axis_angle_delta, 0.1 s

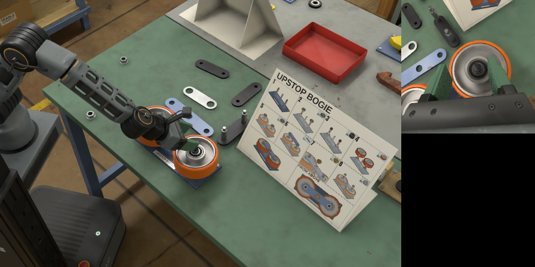R 107 -583 150, 42 -64 -64, -84 -54 -2, 61. Base. Camera -724 -829 1229, 61 15 -78, 24 -97 0

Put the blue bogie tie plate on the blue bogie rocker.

position: 3.5 1.2 0.4; rotation: 0.15 -0.09 -0.98 8.1; gripper: 7.0
base: 0.0 0.0 0.0
